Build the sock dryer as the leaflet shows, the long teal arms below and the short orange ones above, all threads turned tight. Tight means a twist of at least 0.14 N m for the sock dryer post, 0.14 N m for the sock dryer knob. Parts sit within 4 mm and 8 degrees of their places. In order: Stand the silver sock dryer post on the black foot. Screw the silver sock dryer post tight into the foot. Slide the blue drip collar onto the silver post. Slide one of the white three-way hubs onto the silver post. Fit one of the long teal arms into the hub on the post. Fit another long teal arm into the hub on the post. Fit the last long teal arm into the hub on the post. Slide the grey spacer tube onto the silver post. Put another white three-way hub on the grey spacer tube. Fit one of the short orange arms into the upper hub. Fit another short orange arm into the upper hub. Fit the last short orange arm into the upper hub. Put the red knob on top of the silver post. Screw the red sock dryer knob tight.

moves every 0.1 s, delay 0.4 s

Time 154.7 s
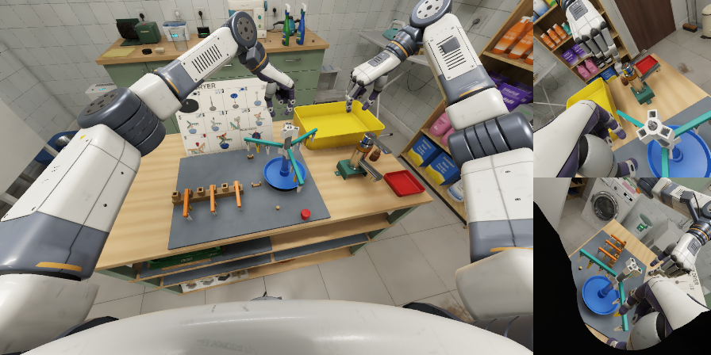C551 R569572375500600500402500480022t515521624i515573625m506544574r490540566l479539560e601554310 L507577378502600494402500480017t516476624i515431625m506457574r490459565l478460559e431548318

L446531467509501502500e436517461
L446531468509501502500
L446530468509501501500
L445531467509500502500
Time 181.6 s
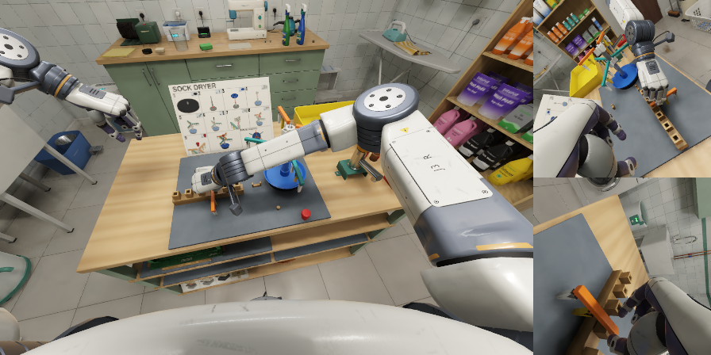C551 R452629340491586550402501481014t515527624i515568625m506544574r490540566l478539559e554551323 L405579350500600500402500480014t515474624i515433625m506457574r490459566l479461560e367553272

hold
Rt500504500i500496500
hold
Rt499504500i500496500
Rt499504500i500495500
Rt500504500
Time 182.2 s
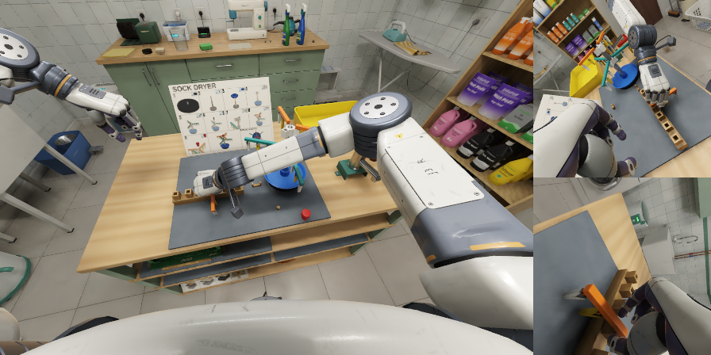C551 R452631340491586550402501481014t515527624i515568625m506544574r490540566l478539559e554552323 L405579350500600500402500480014t515474624i515433625m506457574r490459566l479461560e367553272

Rt500504500i500495500
Rt500504500i500495500
Rt500504500i501495500
Rt501504498i501495498
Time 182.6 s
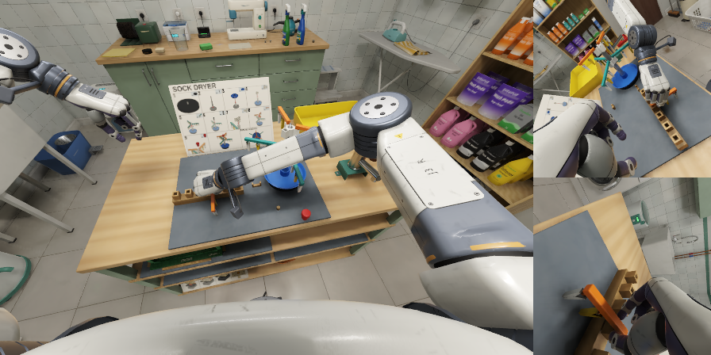C551 R452631340491586550402501481006t515532624i515562625m506544574r490540566l478539559e554552323 L405579350500600500402500480014t515474624i515433625m506457574r490459566l479461560e367553272

Rt502516494i503483493m500500497r500500498l501500498
Rt503527488i505473487r500500497
Rt504531486i506471485m500500497l501501497
R500495499m500500497r500500497
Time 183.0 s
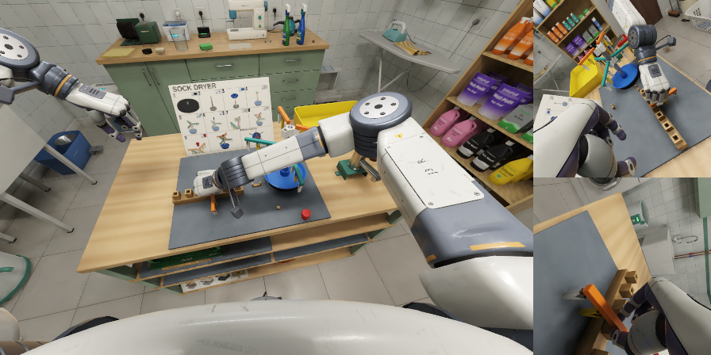C551 R452631340491586550402501481001t515535624i516558626m506544574r490540566l478539559e554552323 L405579350500600500402500480014t515474624i515433625m506457574r490459566l479461560e367553272

R500486499i506471485m500500497r500500497l501500498e501485500
R500473499m500500497r500500497l500500498e500472499 Le499499500
R501460499m500500497r500500497l500500498
R509452501500504500500
R522444507499512500500m500500497r500501497l500501498
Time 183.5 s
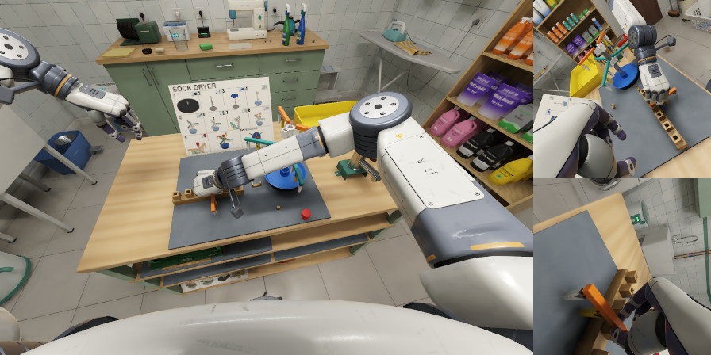C551 R452630340491586550402501481000t515537624i516557625m506544570r490540562l479540556e554550323 L405579350500600500402500480014t515474624i515433625m506457574r490459566l479461560e367553272

R538446512499521500500e532461490
R549450516499527500500m500500497l500501498
R554455518498529500500m500500497r499501499
R555456519498531500500
